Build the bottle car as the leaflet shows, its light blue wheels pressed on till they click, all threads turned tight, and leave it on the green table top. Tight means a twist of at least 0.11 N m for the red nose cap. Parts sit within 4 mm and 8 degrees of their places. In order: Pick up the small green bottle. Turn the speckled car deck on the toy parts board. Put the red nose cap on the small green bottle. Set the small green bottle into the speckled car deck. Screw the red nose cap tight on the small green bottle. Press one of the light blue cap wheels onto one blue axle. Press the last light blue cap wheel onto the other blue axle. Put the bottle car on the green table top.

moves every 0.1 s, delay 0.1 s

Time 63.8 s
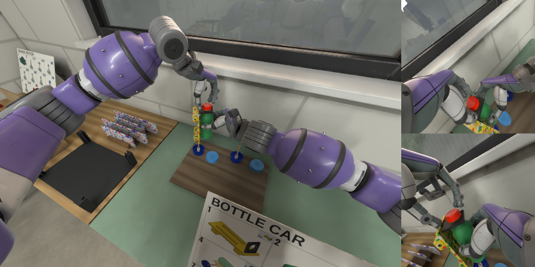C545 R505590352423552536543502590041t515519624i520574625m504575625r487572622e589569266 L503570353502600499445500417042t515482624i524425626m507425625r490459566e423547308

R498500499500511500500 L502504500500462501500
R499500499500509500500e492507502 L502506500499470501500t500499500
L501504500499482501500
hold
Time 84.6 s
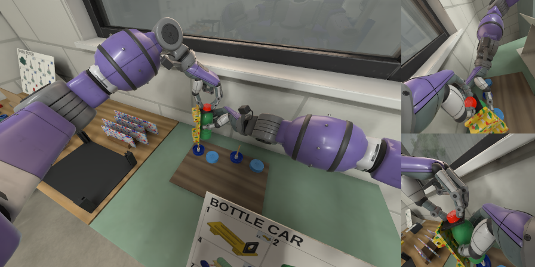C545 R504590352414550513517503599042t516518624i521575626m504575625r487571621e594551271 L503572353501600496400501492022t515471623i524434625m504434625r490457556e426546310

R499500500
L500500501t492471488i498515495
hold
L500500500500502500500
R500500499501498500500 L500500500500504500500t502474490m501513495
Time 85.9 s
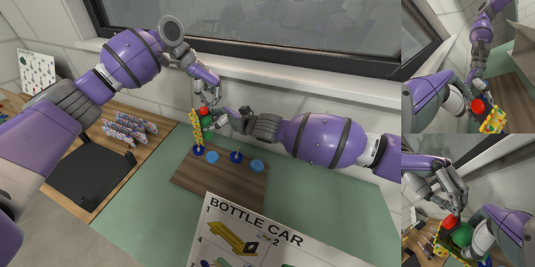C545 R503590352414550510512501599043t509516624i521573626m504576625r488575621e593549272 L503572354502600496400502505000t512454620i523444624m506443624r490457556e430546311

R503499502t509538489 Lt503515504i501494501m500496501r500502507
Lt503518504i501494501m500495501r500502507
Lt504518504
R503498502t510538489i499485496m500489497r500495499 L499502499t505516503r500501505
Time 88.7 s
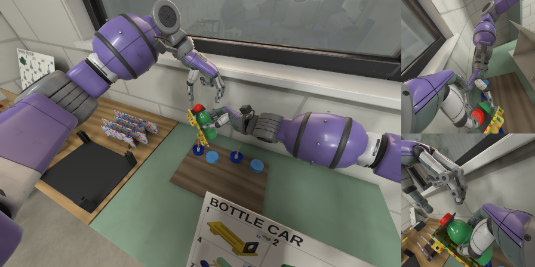C545 R504590352414550510513503599043t518518624i521576625m504575625r488574622e594549271 L498563355496600495400496495070t513495624i524410625m507410625r490460566e426540311

R517505493487511505500 Lt501501500
R523505491484514507500 L501500500
R524506489482516507500t498542484i500476494e514502486 L494503501501493503500
R524506489482517507500e513499487 L484508502501483506500
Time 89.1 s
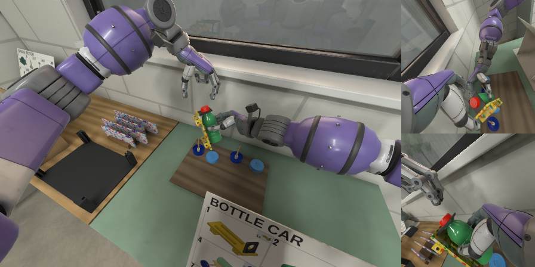C545 R512592349412545516529523593043t518518624i521576625m504575625r488574622e599551266 L496563355494600494401494491072t515497624i524410625m507409625r490460566e425540310

R523506489482517507500 L483518501501476507500
R523506490482516507500 L490530499501474505500
R524507490481516507500 L500542497503475503500
R523506490482516507500 L508547495504477500500
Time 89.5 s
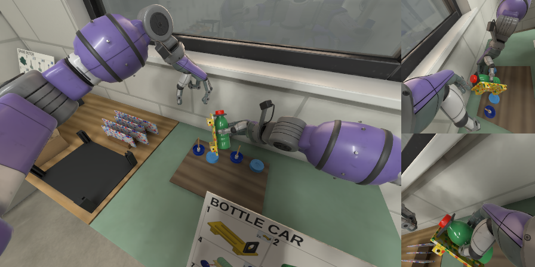C545 R522595345413542526546550573043t515518624i521575625m504576626r488575622e604550261 L491573355488599493411486457072t515497624i524410625m507409625r490460566e418544307

R523506489482516507500 L514550493504479498500
R524506489482516508500e509493491 L517552492504481497500
R523506490482516508500 L520550492504485496500e504523495
R523506490482515507500 L521547492504487496500
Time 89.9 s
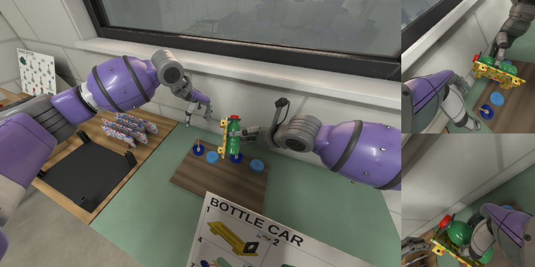C545 R532597341416541536554572544043t515518624i521575625m504576626r488575622e608548257 L497594352492600495427491432072t515497624i524410625m507409625r490460566e417554304

R523505490482515507500 L522547492504488496500
R523506490482516507500 L523549491503489495500
R523505490482516507500 L521546493503491496500
R523505490482516507500 L517543494503492497500
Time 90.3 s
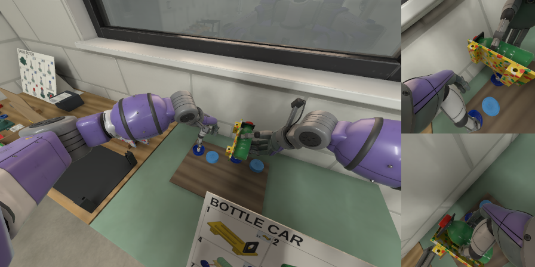C545 R541600338420542543553584515043t515518624i521575625m504576626r488575622e610547254 L506612349498600499438498422072t515497624i524410625m507409625r490460566e421563302

R520505491484514506500 L511537496502495498500
R516504493487511505500 L505528498
R510502496492507503500 L501516500
R504501499497503501500
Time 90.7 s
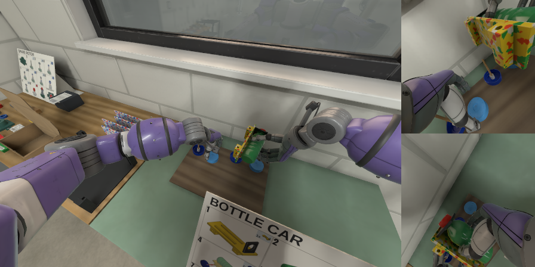C545 R550602334426547549544588482043t515518624i521575625m504576626r488575622e611546251 L511628348501600501444502417072t515497624i524410625m507409625r490460566e427573299

L499501500
hold
hold
L500506500e501500501
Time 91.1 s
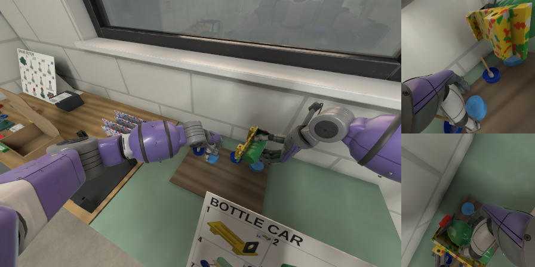C545 R551602334427547550544588481043t515518624i521575625m504576626r488575622e611546251 L511629348501600502444502417072t515497624i524410625m507409625r490460566e427573299

L501515501501499500500e502504499
L501519501
L501517500
L500510500
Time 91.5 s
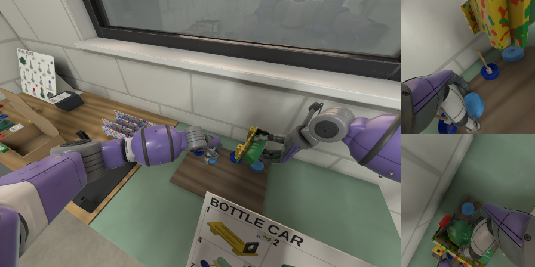C545 R551602334427547550544588481043t515518624i521575625m504576626r488575622e611546251 L511635348501600502444503417072t515497624i524410625m507409625r490460566e428575298

hold
L500501500
hold
Lt500499500i500501500m500501500
Lt500494500i500507500m500507500
Lt500488500i500512500m500512500
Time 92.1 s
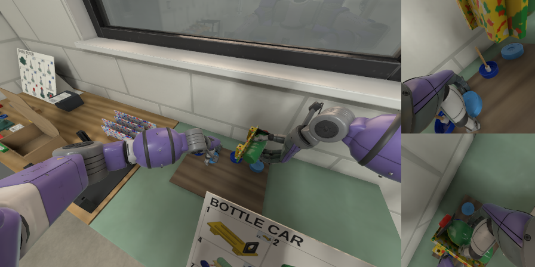C545 R551602334427547550544588481043t515518624i521575625m504576626r488575622e612546251 L511637348501600503444503417071t515496624i524411625m507410625r490460566e428576298

Lt500489500i500512500m500512500
Lt500489500i500512500m500512500
Lt501500500i500501500m500501500
Lt501491499i499502499m500502499r500500498
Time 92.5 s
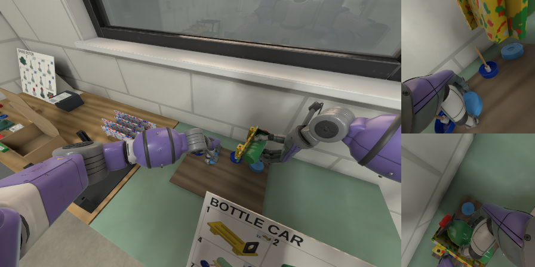C545 R551602334427547550544588481043t515518624i521575625m504576626r488575622e611546251 L511637348501600503444503417051t515489625i524423626m507422626r490460566e428576298

Lt501482498i499505499m499505498r500500497
Lt501479497i499509499m499508498r500500497
Lt501481497m500509498r500500497
Lt501479496i499512498m500512497r500500497
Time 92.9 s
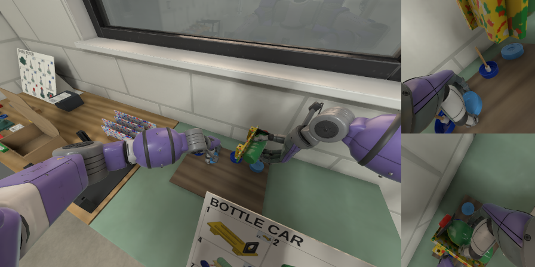C545 R551602334427547550544588481043t515518624i521575625m504576626r488575622e612546251 L511637348501600503444503417050t515486624i524422625m506421625r490460563e428576298

Lt501480497r500500497
Lr500500497
hold
Rt499542484i499477494 L500493500t501479497r500499497
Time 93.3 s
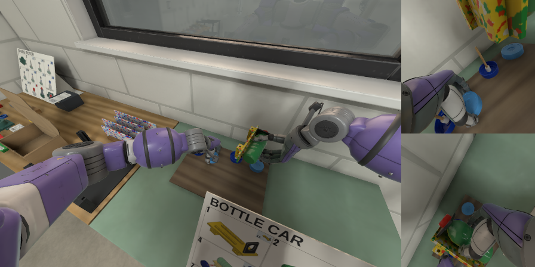C545 R551602334427547550544588481043t515518624i521575625m504576626r488575622e612546251 L511637348501600503444503417050t515487624i524422625m506422625r490460559e428576298

L500484500
L506470499
L513459497r500499499
L518451498e509481514
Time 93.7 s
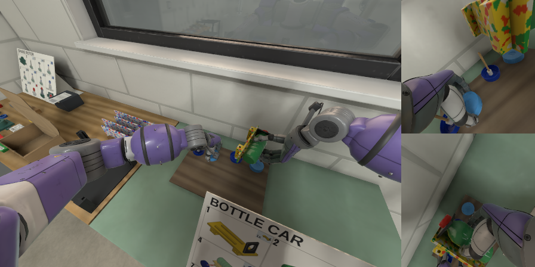C545 R551602334427547550544588481043t514518624i520575625m504576626r488576622e612546251 L513628348501600503444503417050t515487624i524423625m506422625r490459557e428573300

L517447499
R493500505499501501500 L503450503t500479497i499511499r499499499
R483500512498502501500 L485452509
R471500521498503501500e482501528 L468460516
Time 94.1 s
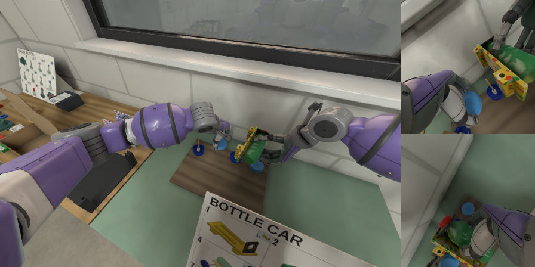C545 R549602335427547550543588480043t514518624i520575625m504576626r488576622e609546255 L516606348501600503444503417050t515487624i524423625m506422625r490458556e428564305

R463500526498503502500e475501534 L459468518
R460500529497503502500t502542485m501485495r501491498e469502536 L453481519
R460498530497504502500e466502535 L451494519
R459500529497504502500e463503533 L450510518
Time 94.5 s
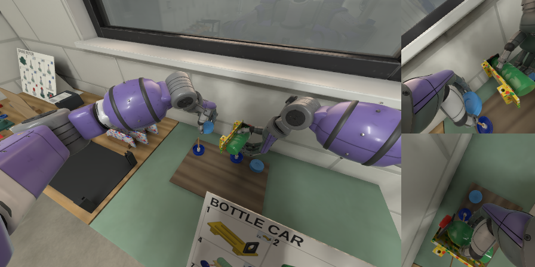C545 R534602346428547551540588474043t514518624i520575625m504576626r488576622e597547270 L499595356501600503444503417050t514487624i524423626m506422625r489457556e414557302

R460500529497504502500e461503530 L452522515
R464499526498503502500e463502525 L458525513
R471500521499503502500e469502519 L467523510
R483499513499502501500 L481513506
